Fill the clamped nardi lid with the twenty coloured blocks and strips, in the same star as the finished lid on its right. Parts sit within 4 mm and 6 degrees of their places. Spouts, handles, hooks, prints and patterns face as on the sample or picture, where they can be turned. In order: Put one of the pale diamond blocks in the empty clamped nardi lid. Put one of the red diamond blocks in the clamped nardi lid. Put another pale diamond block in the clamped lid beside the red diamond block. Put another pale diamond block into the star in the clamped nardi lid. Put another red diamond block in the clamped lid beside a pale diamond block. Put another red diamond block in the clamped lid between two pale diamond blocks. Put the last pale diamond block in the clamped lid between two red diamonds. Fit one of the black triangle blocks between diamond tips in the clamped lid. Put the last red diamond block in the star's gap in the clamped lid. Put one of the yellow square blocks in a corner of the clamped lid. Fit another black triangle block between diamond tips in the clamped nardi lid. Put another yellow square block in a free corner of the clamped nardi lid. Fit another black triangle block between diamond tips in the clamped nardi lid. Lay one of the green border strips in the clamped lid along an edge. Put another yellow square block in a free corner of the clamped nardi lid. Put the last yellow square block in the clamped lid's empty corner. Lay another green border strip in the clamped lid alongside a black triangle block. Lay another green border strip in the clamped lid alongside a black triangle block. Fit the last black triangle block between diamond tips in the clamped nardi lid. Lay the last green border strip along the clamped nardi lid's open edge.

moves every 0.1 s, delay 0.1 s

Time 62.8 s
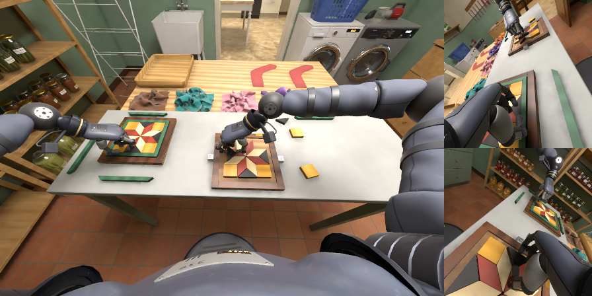C553 R508614329500600492400500503017t518524607i517568608m506544563r490542556l478541551e604542309 L406614332502600499407501463010t517471606i518436607m506457574r490460566l479460560e364555251

L446501507501514501500e505499519
L445503508501514501500
R501499500 L446504508501514501500
L450509507501513502500
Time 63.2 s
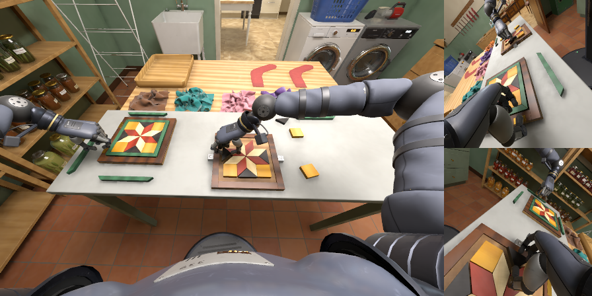C553 R505615330499600492400500504017t518524607i517568608m506544563r490542556l478541551e601543311 L382614335501600500401501483010t517471606i518436607m506457574r490460566l479460560e366555259

L456513506500511502500
L466513505500509501500
L477511504500507501500
L488507502
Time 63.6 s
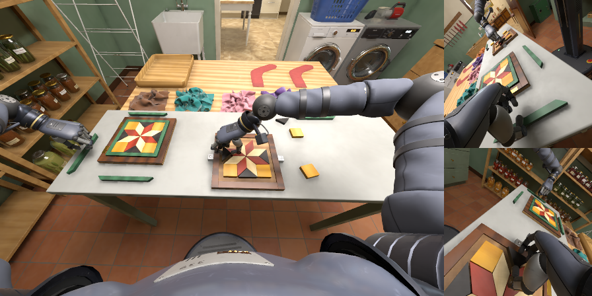C553 R505615330499600492400499504017t518524607i517568608m506544563r490542556l478541551e601543311 L363619338502600501400502501010t517471606i518436607m506457574r490460566l479460560e376560277

hold
hold
hold
R501503500500499499500 L500503499
